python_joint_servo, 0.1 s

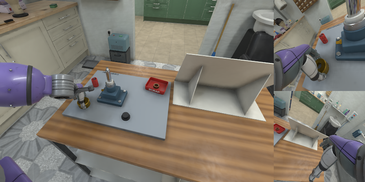R joints 115 57 -46 127 -100 110 -119, 428 -202 1181, 0 0 -100, 100 0 0, 96, tips 15 -12 123, 21 106 124, 4 106 125, -13 107 122. L joints 118 96 -123 123 30 -65 101, 364 468 842, 0 0 -100, -63 -78 0, 49, tips 16 -14 124, 23 -78 125, 7 -79 125, -10 -40 64. Torso joints 426. Base. Head 31 45. Camera 158 42 1310, 61 37 -71, 52 -86 0
right.servo_j([2.008, 0.987, -0.796, 2.224, -1.747, 1.926, -2.076])
right.gripper.move(0.096)
right.move_thumb(0.015, -0.012, 0.123)
right.move_index(0.021, 0.106, 0.124)
right.move_middle(0.004, 0.106, 0.125)
right.move_ring(-0.013, 0.107, 0.122)
left.servo_j([2.051, 1.684, -2.149, 2.150, 0.522, -1.129, 1.759])
left.gripper.move(0.049)
left.move_thumb(0.016, -0.014, 0.124)
left.move_index(0.023, -0.078, 0.125)
left.move_middle(0.007, -0.079, 0.125)
left.move_ring(-0.010, -0.040, 0.064)
torso.move(0.426)
base.move(0.000, 0.000, 0.000)
head.move(0.544, 0.783)

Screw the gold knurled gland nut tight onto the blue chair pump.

left.servo_j([2.054, 1.690, -2.141, 2.156, 0.529, -1.135, 1.749])
left.gripper.move(0.034)
left.move_thumb(0.017, -0.041, 0.119)
left.move_index(0.023, -0.065, 0.123)
left.move_middle(0.006, -0.066, 0.122)
left.move_ring(-0.010, -0.040, 0.061)
